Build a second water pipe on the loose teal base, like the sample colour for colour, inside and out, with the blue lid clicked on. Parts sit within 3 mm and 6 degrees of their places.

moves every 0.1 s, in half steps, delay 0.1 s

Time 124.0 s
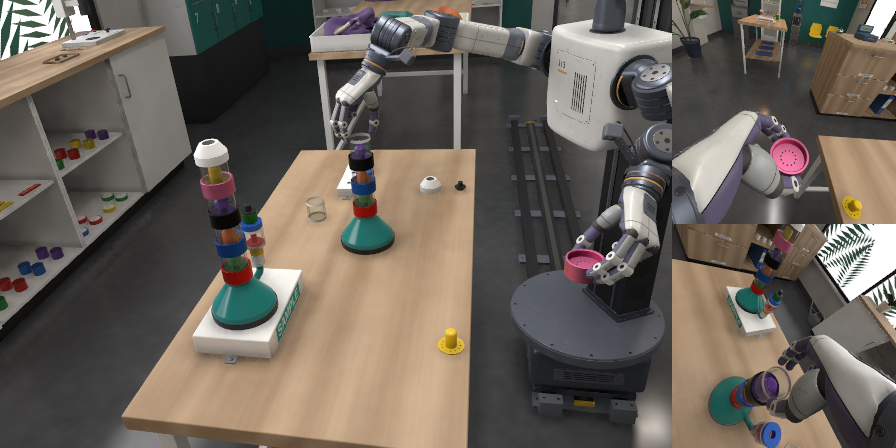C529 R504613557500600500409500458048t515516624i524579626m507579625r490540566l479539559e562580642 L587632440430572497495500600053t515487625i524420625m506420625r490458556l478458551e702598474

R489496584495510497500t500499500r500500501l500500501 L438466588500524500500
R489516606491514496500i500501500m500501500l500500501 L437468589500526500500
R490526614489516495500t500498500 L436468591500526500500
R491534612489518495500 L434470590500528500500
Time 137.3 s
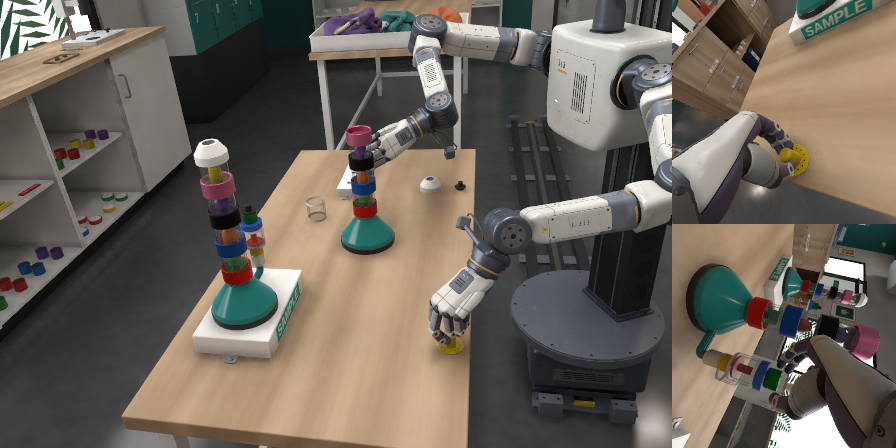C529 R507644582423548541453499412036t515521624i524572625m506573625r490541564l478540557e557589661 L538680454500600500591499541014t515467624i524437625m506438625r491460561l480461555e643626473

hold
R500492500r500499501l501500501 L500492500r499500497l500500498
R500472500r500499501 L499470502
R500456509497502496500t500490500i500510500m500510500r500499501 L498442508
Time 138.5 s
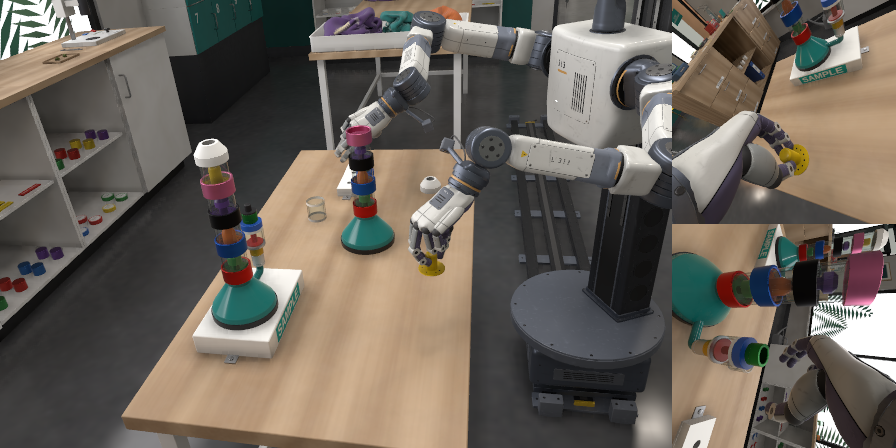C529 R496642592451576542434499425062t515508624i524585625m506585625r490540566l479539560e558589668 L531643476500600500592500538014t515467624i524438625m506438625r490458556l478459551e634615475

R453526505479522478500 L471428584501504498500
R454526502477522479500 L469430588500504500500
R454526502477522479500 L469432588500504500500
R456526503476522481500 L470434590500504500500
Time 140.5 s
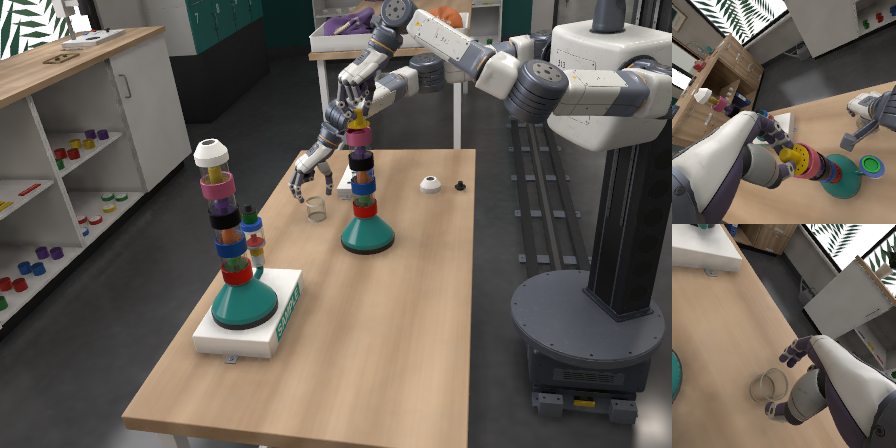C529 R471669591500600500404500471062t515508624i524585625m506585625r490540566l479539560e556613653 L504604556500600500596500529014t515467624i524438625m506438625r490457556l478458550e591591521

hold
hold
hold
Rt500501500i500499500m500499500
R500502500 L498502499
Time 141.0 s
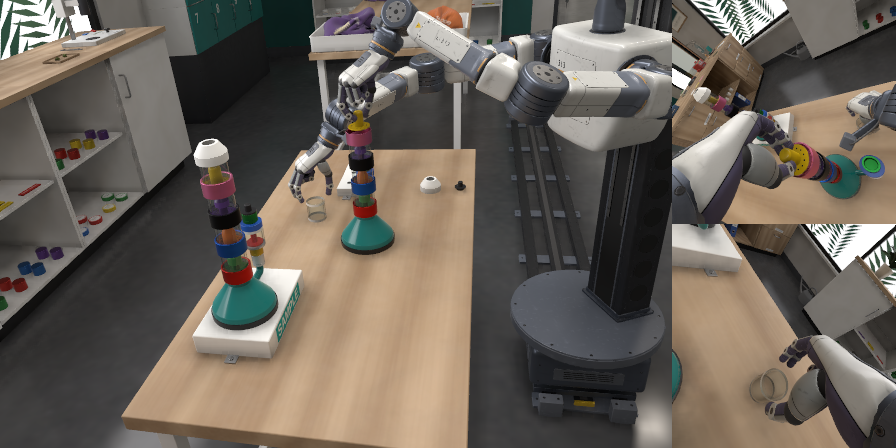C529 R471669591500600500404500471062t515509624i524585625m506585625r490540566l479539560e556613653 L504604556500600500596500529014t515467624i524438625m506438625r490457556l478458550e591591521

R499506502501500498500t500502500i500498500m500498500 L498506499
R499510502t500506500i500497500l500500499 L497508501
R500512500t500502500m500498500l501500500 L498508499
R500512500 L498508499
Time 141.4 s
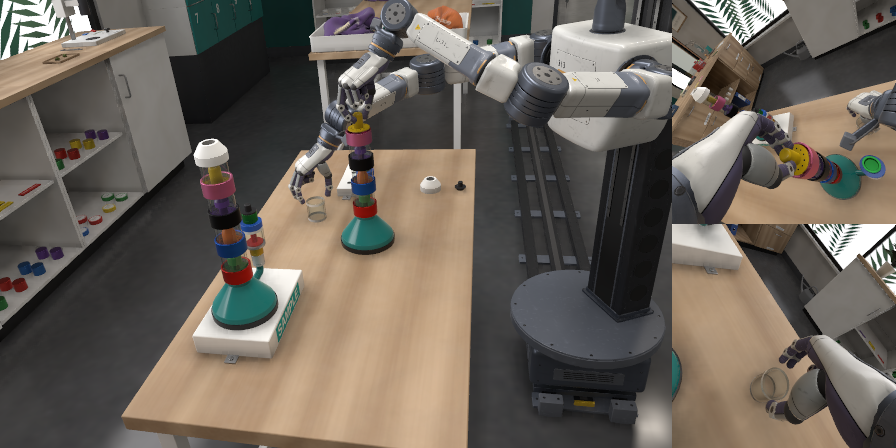C529 R471671591501600500404501471055t515513624i524582625m506583625r490540566l479539559e556613652 L504605556500600500596500529014t515467624i524438625m506438625r490457556l478458550e591592521

R500512500t500500501i500499500 L500508500
R500512500t500503500i500498500m500499500 L500508500
R500512500t501508499i500496500m500497499r500501498l500501498 L500508500
R500512500t500502500i500498501m500498500r500501500l500501500 L500508500
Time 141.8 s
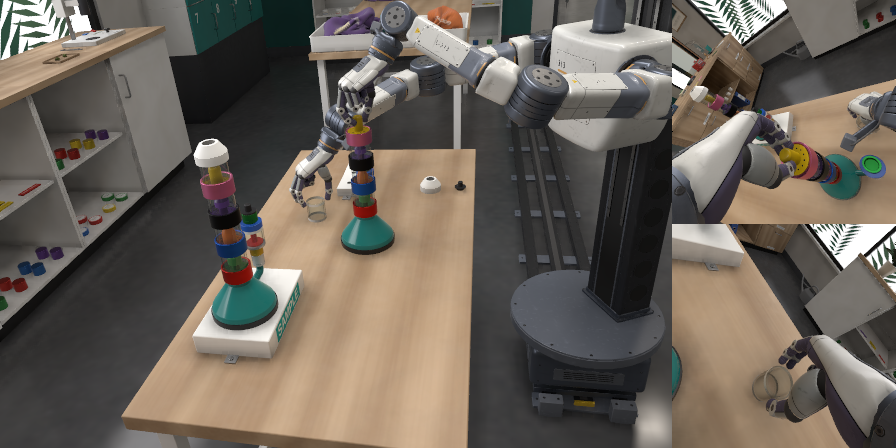C529 R471673591501600500404501471050t515515624i524580625m506582625r490540565l479539559e556615652 L504607556500600500596500529014t515467624i524438625m506438625r490457556l478458550e591593520

R500512500t500498500m500498500r500500501l500500501 L500508500e503496495
R500512500t500498500m500498500 L500506500e502496496
R500512500 L500506500
R500512500m500499500 L502506501
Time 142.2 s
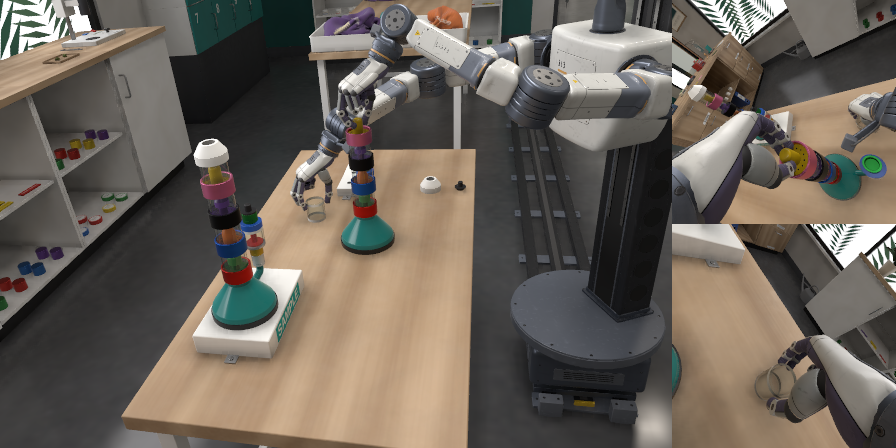C529 R471676591501600500404501471050t515515624i524579626m506579625r490540566l479539560e556616652 L504608556500600500596500529014t515467624i524438625m506438625r490457556l478458550e591593520

Ri500499499 L500504500
hold
Rt500503500i500496499m500497500 Lt502490497i498506498m501505498
Rt500505500i500495500m500495500 Lt501496499i499502499m500502499
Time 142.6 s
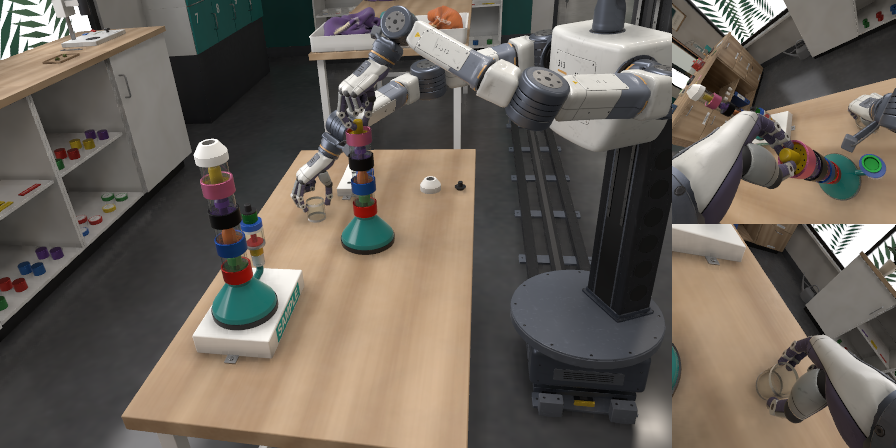C529 R471676591501600500404501471048t515515624i524578625m506578625r490540566l479539560e557616651 L504609556500600500596500529014t515467624i524438625m506438625r490457556l478458550e591593520

Lt500501500i500499500m500499500
Rt500501500i500501500m501500500 Lt499503500i501497500m499497500
Rt500506500i499499500m500499500r500500499l500500499 Lt500504500i501496500m500495500
Rt500510499i499497500m500496499r500500497l500500497 Lt500506500i500495500m500494500r500501504l500502503
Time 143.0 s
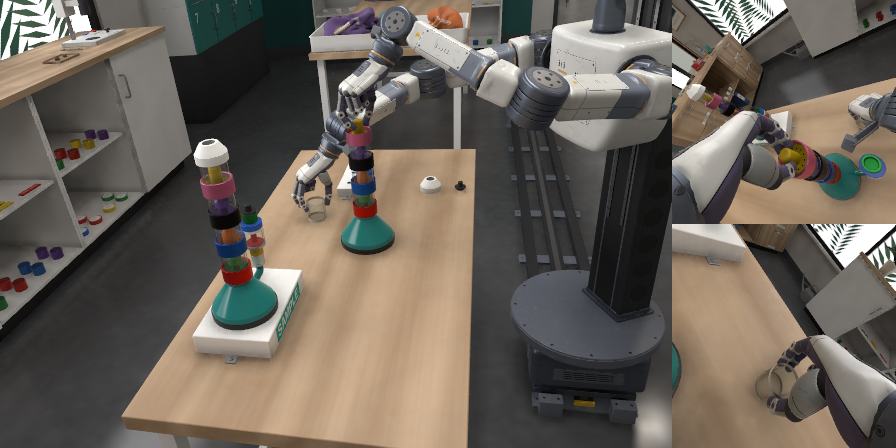C529 R471676591501600500404501471045t515517624i524577625m507577625r490540566l479539560e557616651 L504609556500600500596500529020t515470624i524434625m506435625r490457556l478458550e591593520

Rt501511498i499495499l501500497 Li499497500m500496500l500501503
Rt501512498i500493499m500493498r500500497 Lm500499500r500502507l501502505
Rr500500497l501501497 Ll501501503
Rr500500497 Lm501500500r499499503
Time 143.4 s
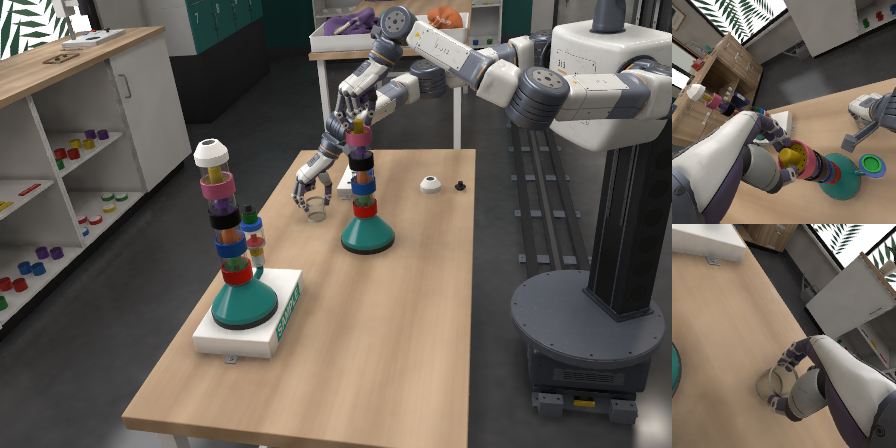C529 R471676591501600500404501471043t515518624i524576625m507576625r490540562l479539556e557616651 L504609556500600500596500529028t515475624i524432625m506432625r490459563l478460555e591593520

Rr500500497l500500498 Lr500500502l500500502
Rr500500497l500500498 Lr500500502
Ll500500502
Lr500501501l500500502
R502494501r500501498l500501498 L500492500r500501501
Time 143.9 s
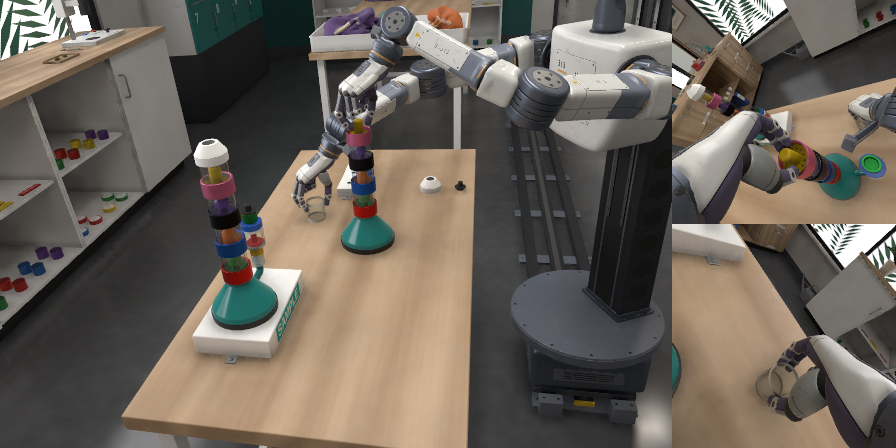C529 R470676591501600500404501471043t515518624i524576625m507576625r490540559l479540553e557616651 L504609556500600500596500529028t515475624i524432625m507432625r490459565l478460558e591593520

R500484500 L502470501
R499468502 L506450505
R498454504r499501499l500501499 L518448518500502500500
R495444506500498500500 L535468533500504500500
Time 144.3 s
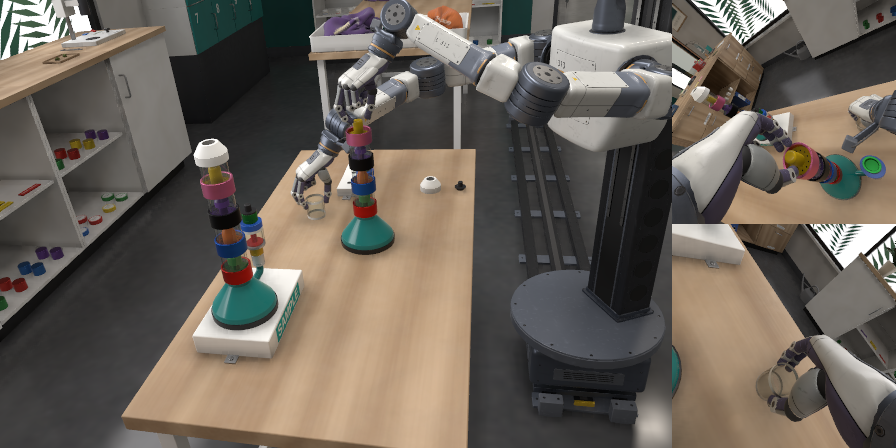C529 R470671592501600500404501471043t515518624i524576625m507576625r490541557l479541551e556614653 L505601557500600500596500529028t515475624i524432625m507432625r490460566l478460559e591589522

R487436512500496500500 L554498552500506500500
R485434517r500502499 L569526564500510500500
R489432517500498500500 L574544571499512497500e505528478
R500432513 L575554569499514497500e503530481
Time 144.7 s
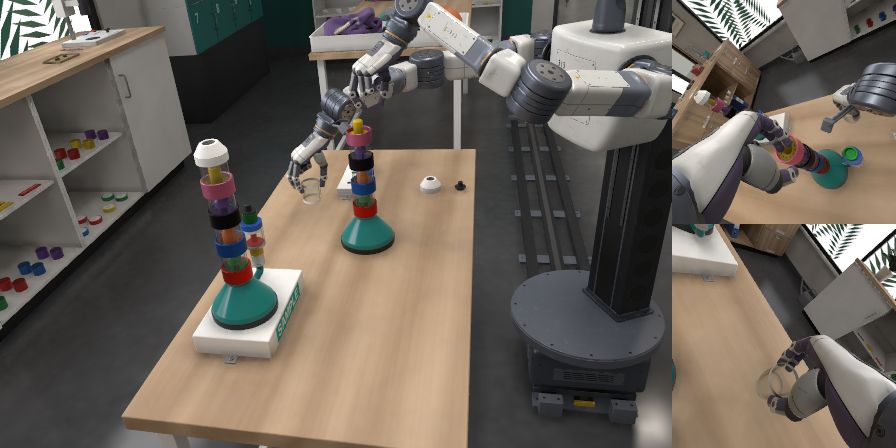C529 R468660594501600500405501469043t515518624i524576625m507576625r490543556l478542551e556608654 L516603567499600500597501524028t515475624i524432625m507432625r490460566l478460559e592592518

R513428505 L575560569501514498500e500534487
R524428496 L574564566501514498500
R535426488500502500500 L572568565501516498500
R539432484 L571570563501516498500
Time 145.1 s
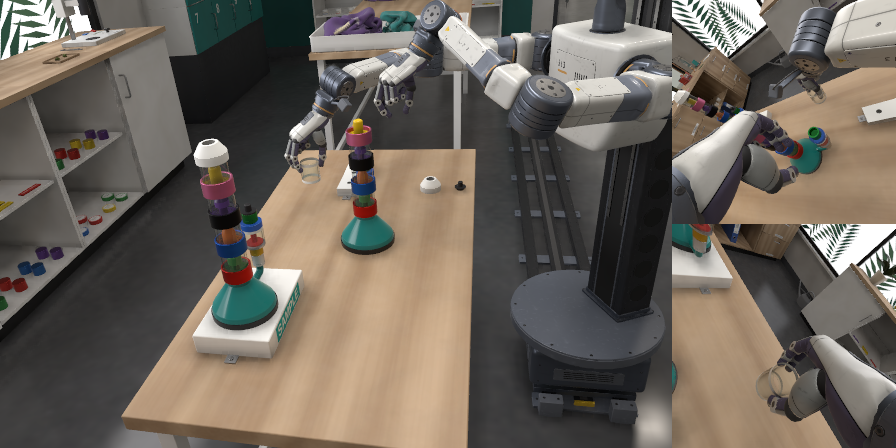C529 R471645594500600500405500469043t515518624i524576625m507576625r490543556l478542551e556600659 L531615581499600499599501515028t515475624i524432625m507432625r490460566l478460559e592600516

R535444484500502500500 L570570562501516498500
R524464488500502500500 L568570561501516498500
R512484495 L567572558501516498500e496536509
R503494499 L567576558500518500500e497512505
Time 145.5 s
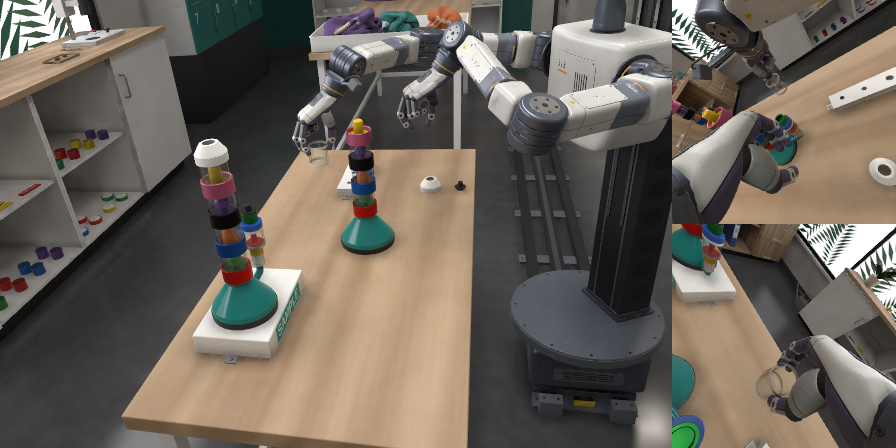C529 R477635591500600500404500470043t515518624i524576625m507576625r490543556l478542551e556595661 L545629593500600500600500504028t515475624i524432625m507432625r490460566l478460559e591608517

Re499500497 L567578558500518500500e496510509
L566578556501516498500e493524519
L565582553501516498500e492542525
L560584550500516500500e493548528
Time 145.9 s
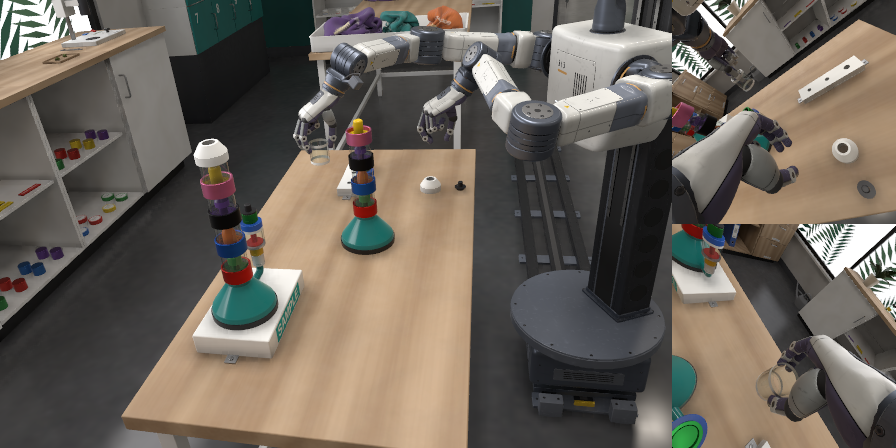C529 R478635592500600500404500470043t515518624i524576625m507576625r490543556l478542551e556595660 L559645604500600500600500492028t515475624i524432625m507432625r490460566l478460559e590612521

L559588548500516500500e495550529
L553592542501516498500e498550526
L544592533501514498500e503554517
L529588522500510500500e510566512
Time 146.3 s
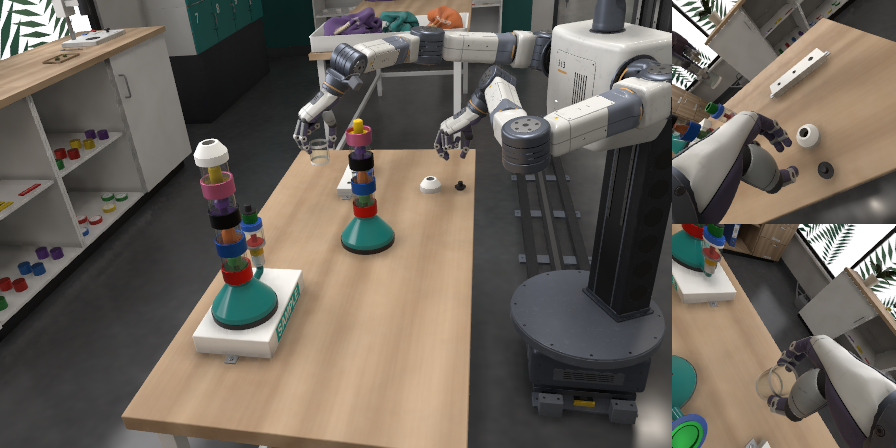C529 R478635592500600500404500470043t515518624i524576625m507576625r490543556l478542551e556595660 L570663613500600500598500481028t515475624i524432625m507432625r490460566l478460559e589623525

L516572513
L506552505
L502526501
hold
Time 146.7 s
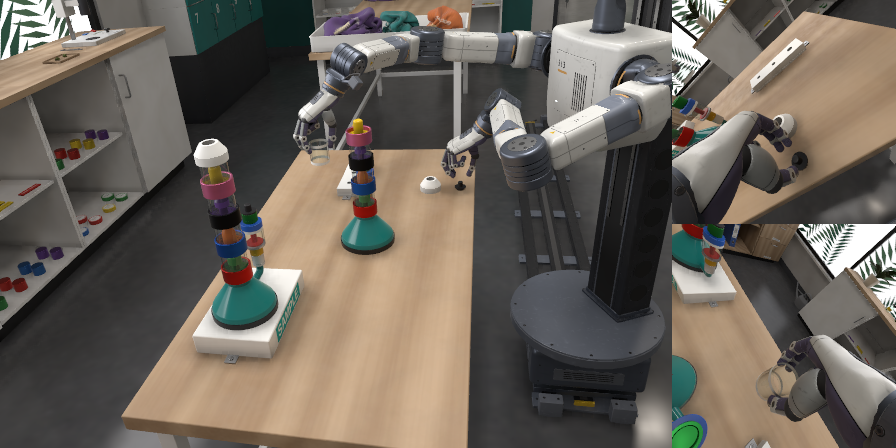C529 R478635591500600500404500470043t515518624i524576625m507576625r490543556l478542551e556595660 L573676616500600500597500478028t515475624i524432625m507432625r490460566l478460559e591631527

hold
Lt500498500i500502500m500502500
L498502499t500496500l501500500
R500500500 L496506500503500499500t500498500m500502500l501500501
L497510501t500497500i500501500m500502500l501500500
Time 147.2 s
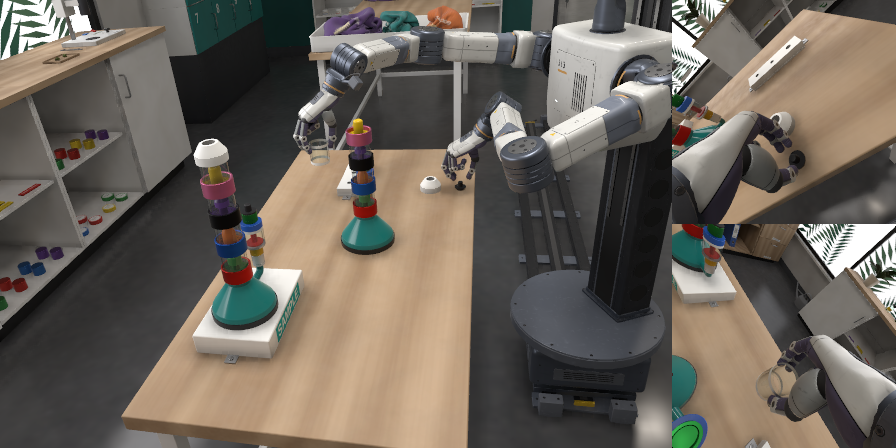C529 R478635591500600500404500470043t515518624i524576625m507576625r490543556l478542551e556595660 L573677616500600500598500478024t515472624i524433625m507433625r490460566l479460559e591631526

L500510500t500499500i500502500m500502500
L500512500t500497500i500501500
L500512500t500499500i500502500m500502500
L500512500t500497500
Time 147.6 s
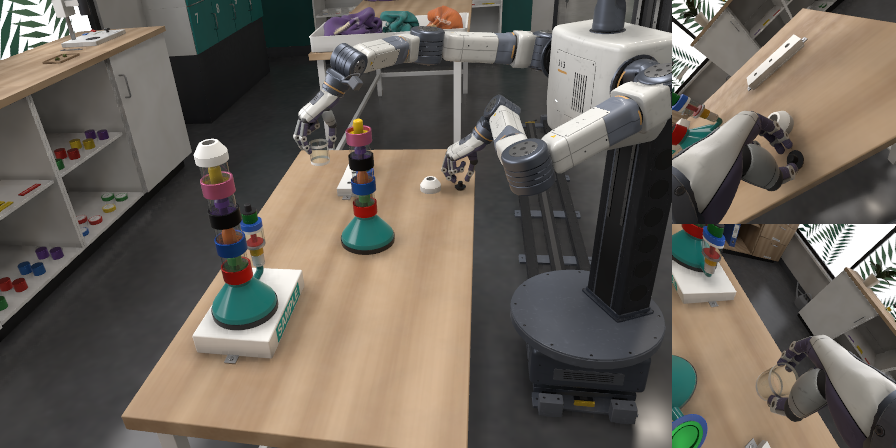C529 R478635591500600500404500470043t515518624i524576625m507576625r490543556l478542551e556595660 L572679616500600501598500478020t516470624i523435625m507435625r490460566l479460559e592633526

L500512500t499500500i500502500
Lt500497500m500501500
Lt500501500
L500500500t500501500
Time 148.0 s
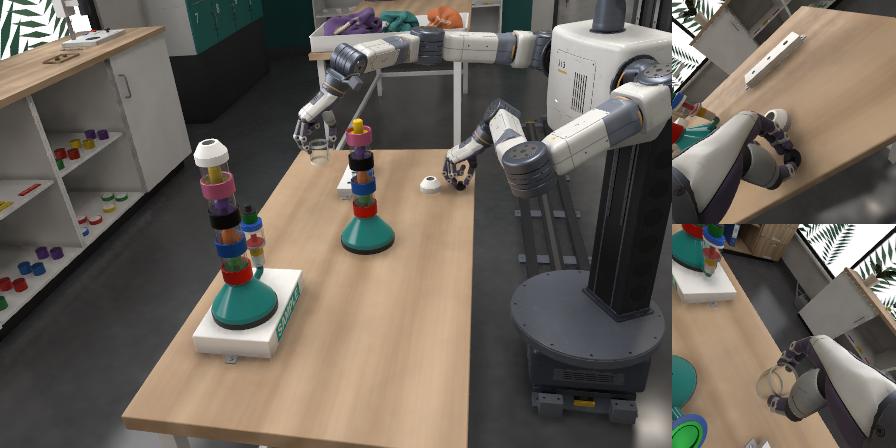C529 R478635591500600500404500470043t515518624i524576625m507576625r490543556l478542551e556595660 L572681616500600501597500478016t515468624i523437625m507437625r490460566l479460559e592634526

Lt500496500i500504500m500505500
hold
Lt500495500i500505500m500505500
Lt500495500i500505500m500505500
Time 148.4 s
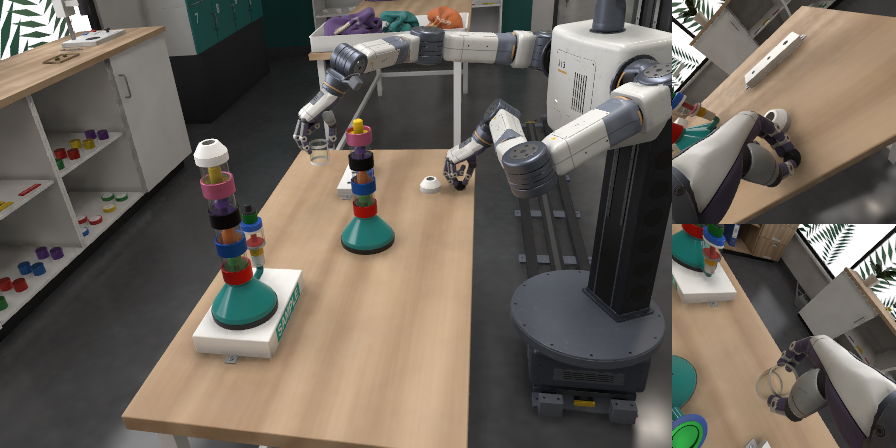C529 R478635591500600500404500470043t515518624i524576625m507576625r490543556l478542551e556595660 L572681616500600501598500478009t515465625i524441625m507441626r490460566l479460559e592634526

Lt500501500i500505500m499500500
Rt502511498m499494499 Lt500497499i500501499m500502499
Lt500492497i499502499m500503498r500500499
Lt501489497i499502499m500504498r500500497l500500497
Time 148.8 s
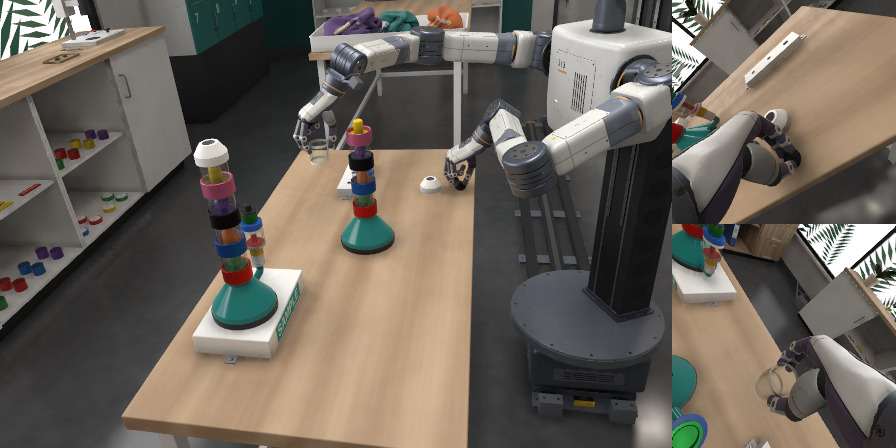C529 R478635591500600500404500470043t516518624i524575625m506576625r490543556l478542551e556595660 L572681616500600501598500478007t515464624i524442625m507442625r490460566l479460559e592634526

Lt501491497
Li499504499r500500497
Lm500505498r500500497l500500498
Lt500493498r500500497l500499498
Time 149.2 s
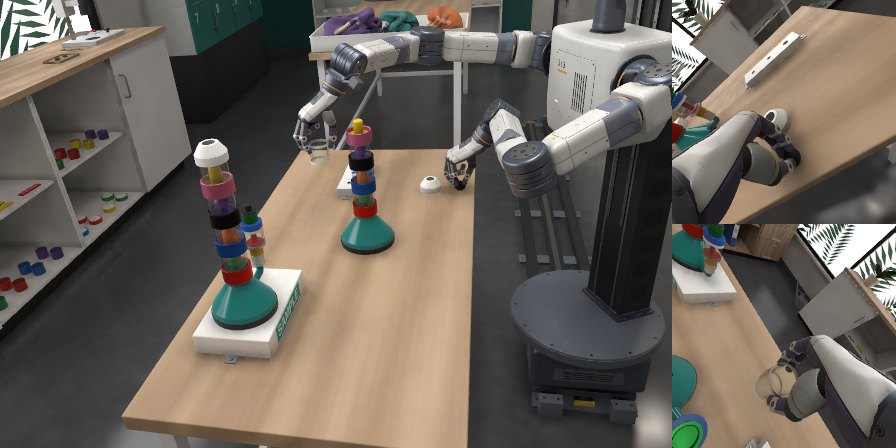C529 R478635591500600500404500470043t517518624i524575625m506576625r490543556l478542551e556595660 L572681616500600501598500478006t516464624i523442626m506442625r490460562l479460556e592634526

hold
Lr500500497l500499498
R503482499t499512498
R504460496500498500500
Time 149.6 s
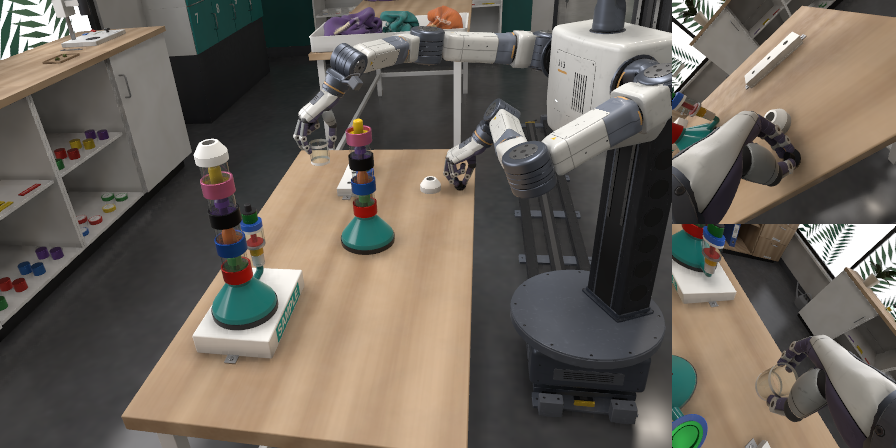C529 R478634591500600500404500470043t516518624i524575625m506576625r490543556l478542551e556594660 L572681616500600501598500478006t515464624i523443626m507443625r490460559l478459553e592634526

R513432488500496500500 Lm499504499r500499499l500499498
R523416480500494500500
R533404470500492500500
R541406463500492500500 Lt501492498r499499499
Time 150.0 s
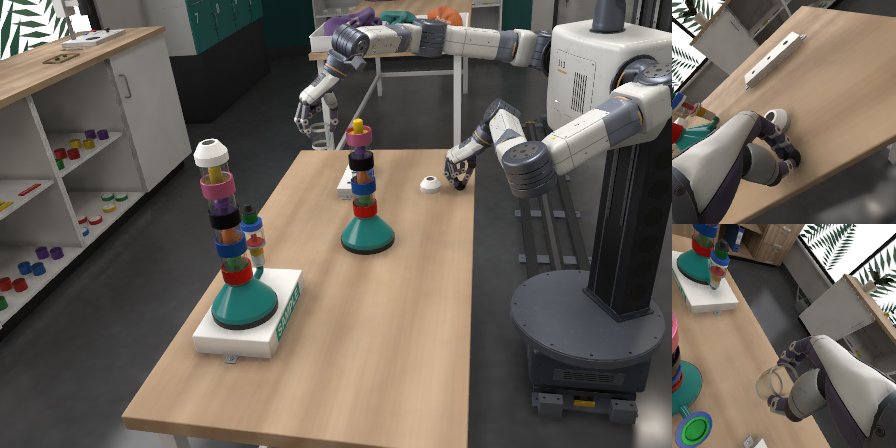C529 R482619588500600500406500467043t515518624i524575625m506576625r490543556l478542551e558587658 L572681616500600501598500478006t515464624i523443626m506443626r490459558l478458552e592634526

R546412454500492500500
R549416446500492500500
R550424440500492500500 Lr500498499
R551430434500494500500
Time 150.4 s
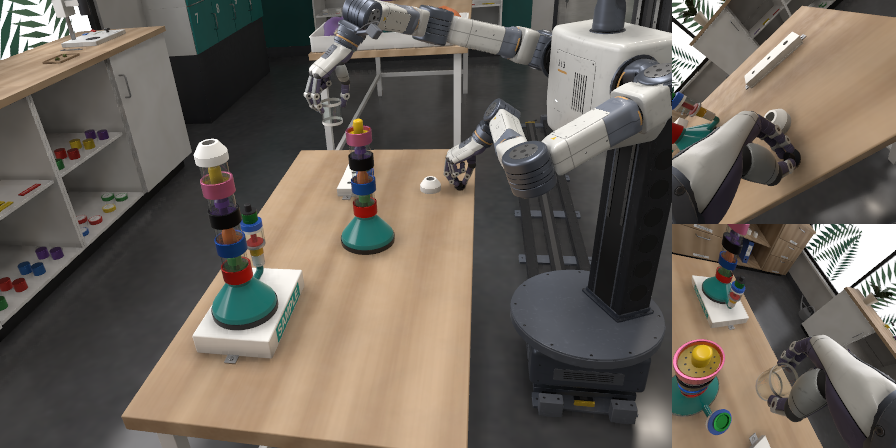C529 R492600576500600500408500461043t515518624i524575625m506576625r490543556l478542551e561578651 L573681616500600501598500478006t515464624i523443626m506443626r490458556l478458551e592634526

R553440426501496498500
R553448421500496500500
R546466422500496500500
R537486431
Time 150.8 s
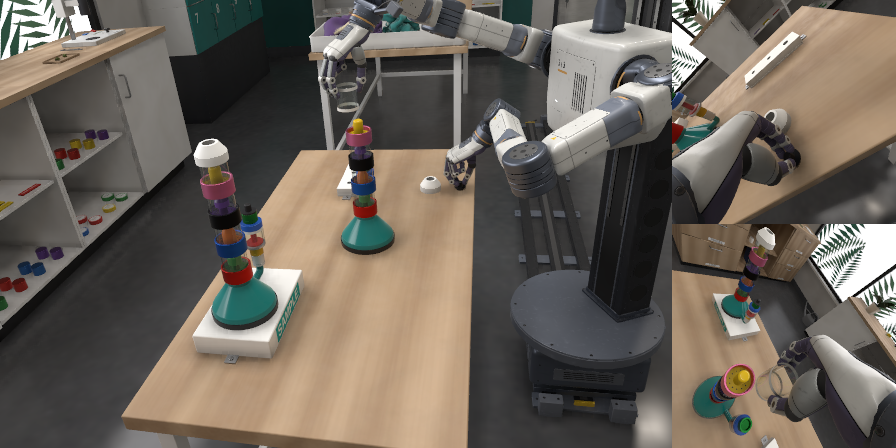C529 R501591562500600500409500459043t515518624i524575625m506576625r490543556l478542551e567572637 L573681616500600501598500478006t515464624i523443626m506443626r490457556l478458551e592634526

R521510454
R509526478
R502526496
hold
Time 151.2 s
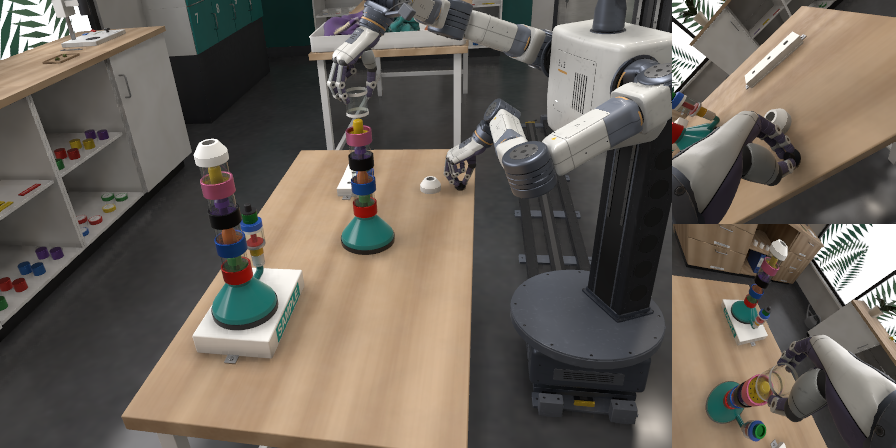C529 R504595556500600500409500459043t515518624i524575625m506576625r490543556l478542551e568573633 L572681616500600501598500478006t515464624i523443626m506443626r490457556l478458551e592634526

hold
hold
hold
hold
hold
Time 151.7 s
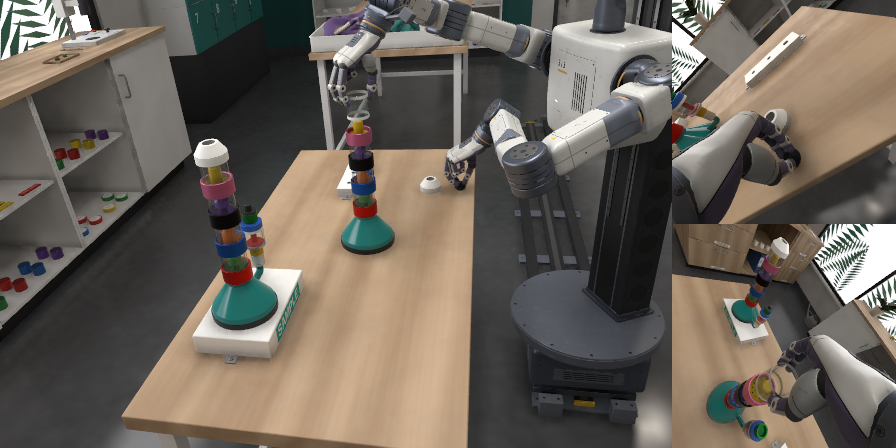C529 R504595556500600500409500458043t515518624i524575625m506576625r490543556l478542551e567574633 L573681616500600501598500478006t515464624i523443626m506443626r490457556l478458551e592634526

R497498501
hold
hold
hold
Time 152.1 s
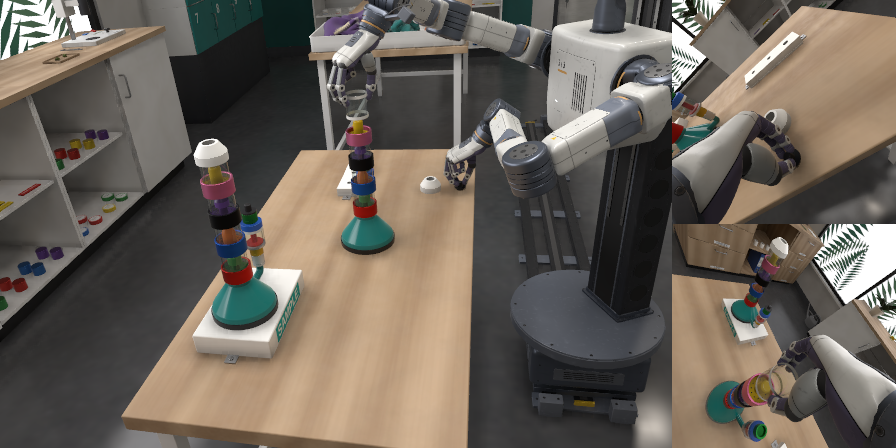C529 R504595556500600500409500459043t515518624i524575625m506576625r490543556l478542551e568574633 L573681616500600501598500478006t515464624i523443626m506443626r490457556l478458551e592634526

R500502500
R500504500
R500508500
R500510500
R500512500 Lt500493498i500504498m500504498
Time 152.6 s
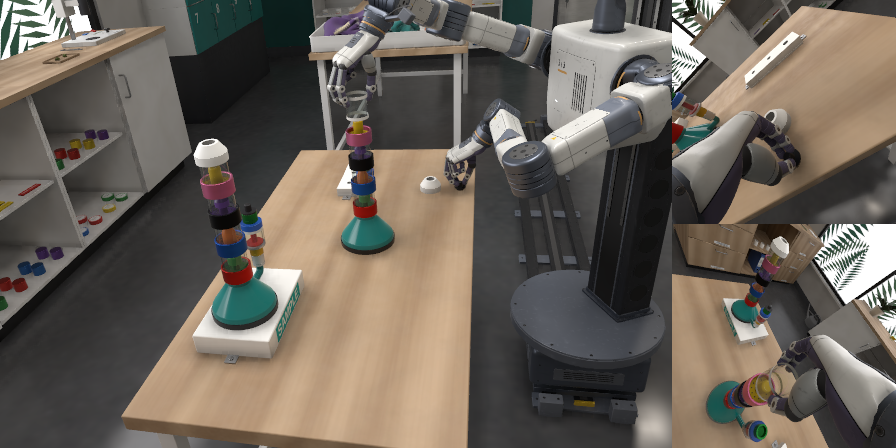C529 R504596556500600500409500458043t515518624i524575625m506576625r490543556l478542551e567574634 L573681616500600501598500478006t515464624i523442626m506443626r490457556l478458551e592634526

R500512500
R500512500
R500512500
R500512500
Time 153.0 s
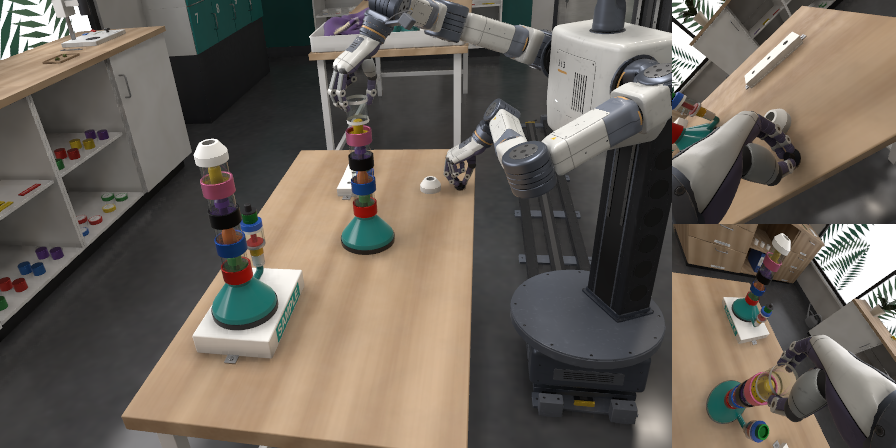C529 R504598556500600500409500459043t515518624i524575625m506576625r490543556l478542551e566575635 L572681616500600501598500478006t515464624i524443625m506443625r490457556l478458551e592634526

R500514500
R499514502
R499512502
R500512500
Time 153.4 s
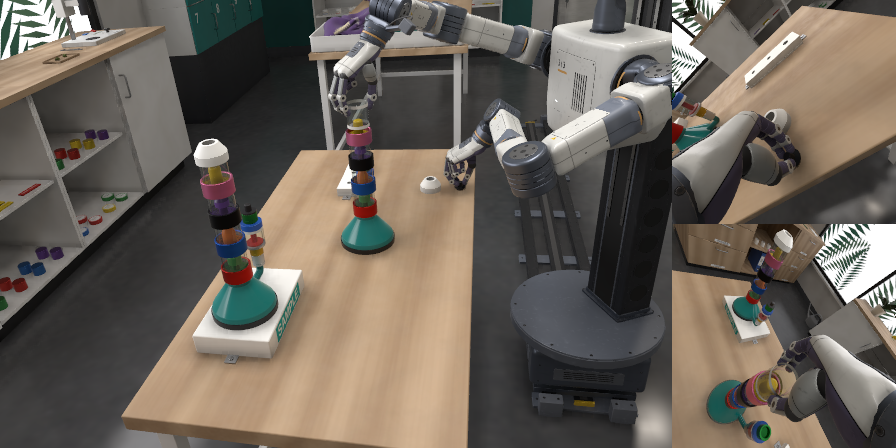C529 R504601556500600500409500459043t515518624i524575625m506576625r490543556l478542551e565576636 L572681616500600501598500478006t515464624i524443625m506443625r490457556l478458551e592634526

R501512498
R501512498
R500512500
R500512500t501511499i499494499m501494499
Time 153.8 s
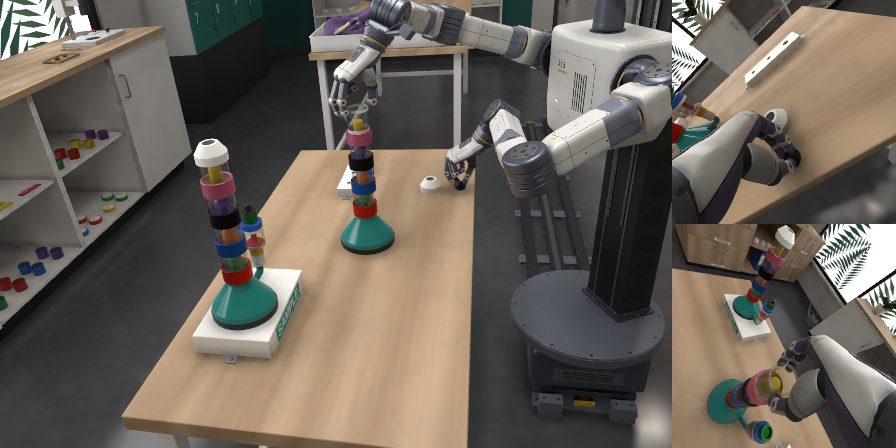C529 R504603556500600500409500459043t515518624i524575625m506576625r490543556l478542551e565577637 L572681616500600501598500478006t515464624i524443625m506443625r490457556l478458551e592634526

R500510500t500505500i499497500m500497500
Rt500499500i500501500m499500500
Rt500498500i500503500m499503500
Rt500497500i500504500m500504500
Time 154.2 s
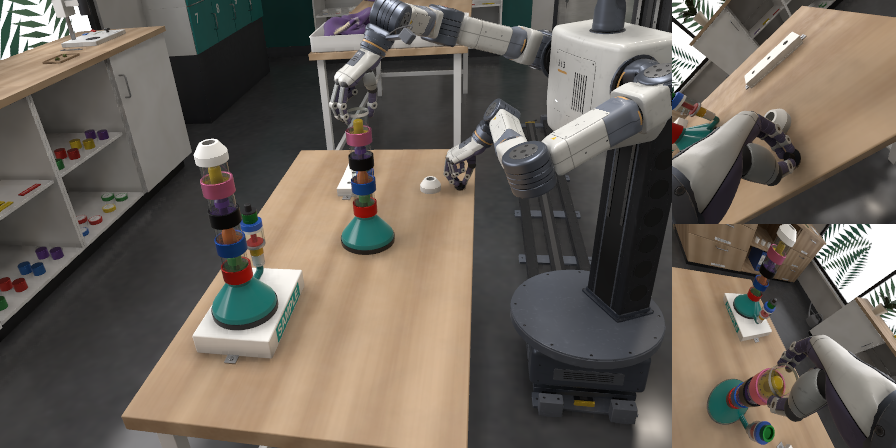C529 R504605556500600500409500458045t515516624i524576625m506577626r490543556l478542551e564578637 L573681616500600501598500478006t515464624i524443625m506443625r490457556l478458551e592634526

hold
Rr500499502l500499501
Rt500499500r500496503l500498505
Rr500499505l500499504
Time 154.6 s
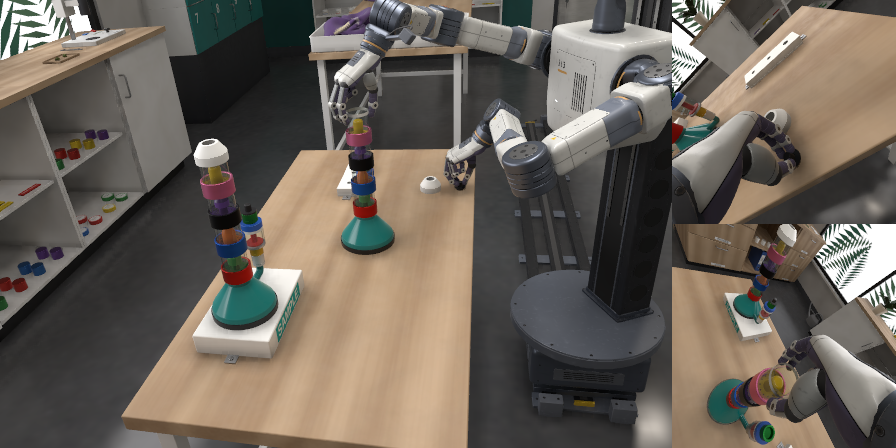C529 R504605556500600500409500458051t515514624i524580625m506580626r490542557l478541551e564578637 L572681616500600501598500478006t515464624i524443625m506443625r490457556l478458551e592634526

Rr500499503l501498504
Rr500501505l501499504
Rl501499504
Rr500501503
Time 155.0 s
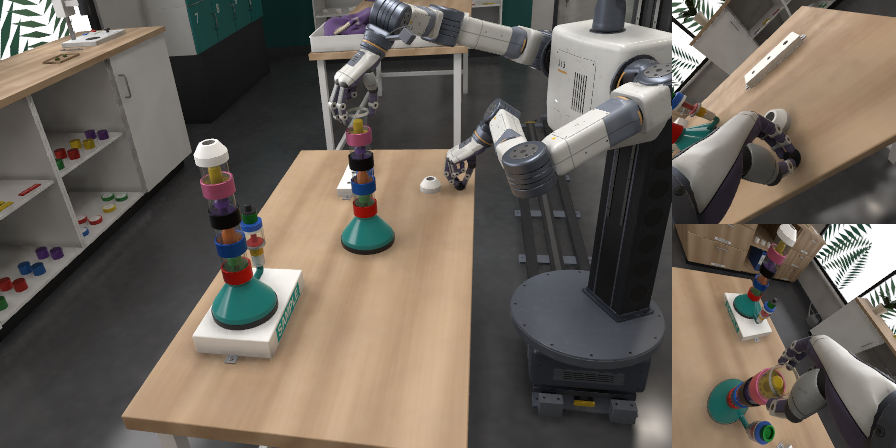C529 R504605556500600500409500459051t515514624i524580625m506580626r490541563l479539557e564578637 L573681616500600501598500478006t515464624i524443625m506443625r490457556l478458551e592634526

Rr500500502
R500494500l500500501 L500496500
R500472500r500499501 L501482498
R503450504t500493500i500507500m501507500r500499501 L504466493500502500500
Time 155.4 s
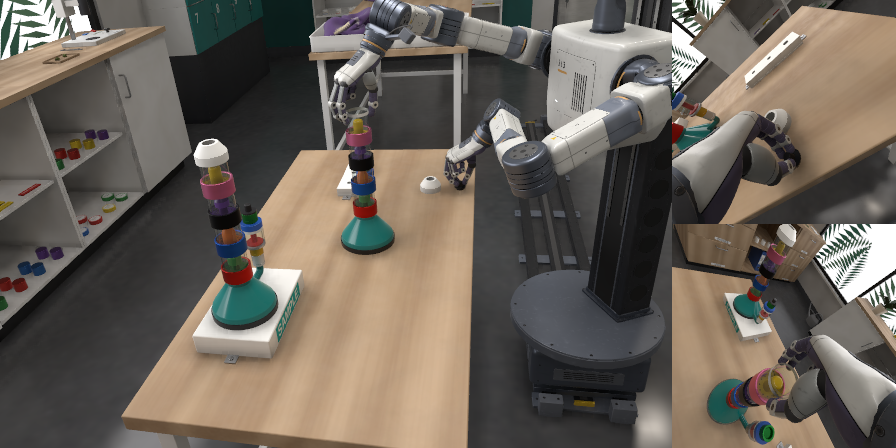C529 R504603556500600500409500459051t515514624i524580625m506580626r490541565l479539560e565577637 L572680616500600501598500478006t515464624i524443625m506443625r490457556l478458551e592633526

R511438514500498500500t500490500i500511500m501510500 L511456474500510500500
R521444530t500491500i500509500 L518456451500518500500e515464443
R531470558500496500500 L519458431500524500500e530458410
R546500577500492500500 L518462420498530499500
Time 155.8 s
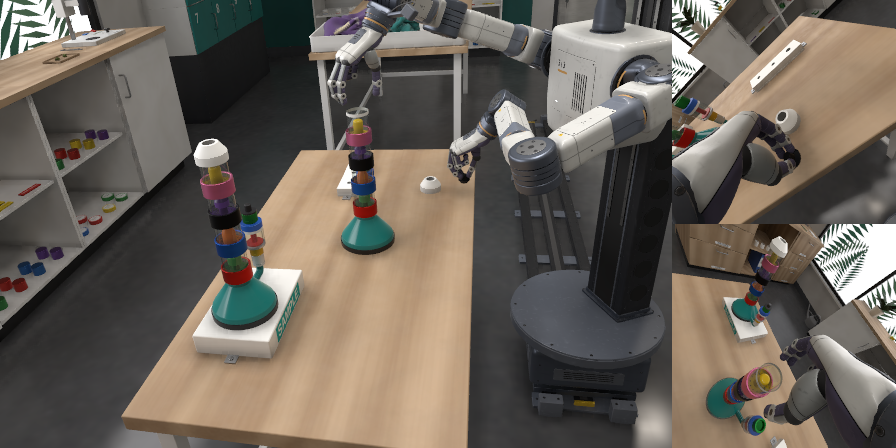C529 R508593562500600500410500457071t515504625i524590625m507590626r490540566l479539560e565572643 L575671607500600501595500468006t515464624i524443625m506443625r490457556l478458551e594627515

R553528590500490500500 L511462416498532499500t500491497i499504499m500505497
R557544591501490498500 L500458415500530500500t500489497
R558558585501488498500 L487454415500528500500i499505498
R554564579501488498500 L475452420500524500500
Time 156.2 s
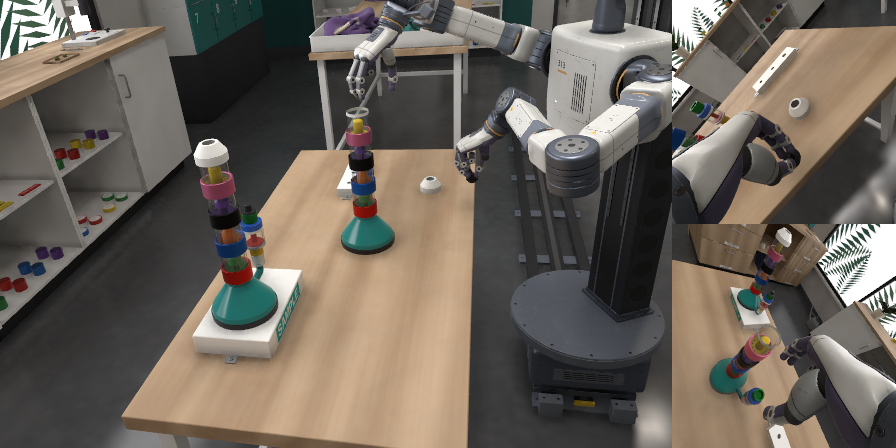C529 R519600579499600500413499451072t515503625i524590625m507590626r490540566l479539560e562576669 L576663590500600500586500449006t515463624i524443625m506443625r490457556l478458551e607619494

R553572576501488498500 L459448430500520500500t501490496m500506497
R553576573501488498500 L446448442501516498500
R552580571499488497500 L434446453501510498500e517460484
R551584568499488497500 L426446465500506500500
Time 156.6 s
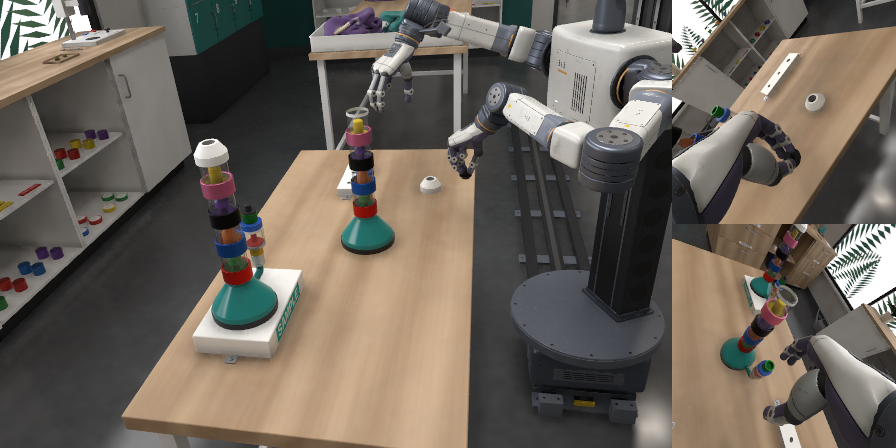C529 R529615594499600500417499444072t515503625i524590625m507590626r490540566l479539560e564584689 L566652578500600501579500439006t515464624i524443625m506443625r490457556l478458551e616611485

R548584565501488498500e520544580 L422448477500500500500
R546586559501488498500e523540574 L419448484500496500500
R546590555501486498500e527542567 L418452490499490502500
R547596553501486498500 L412454496497484501500
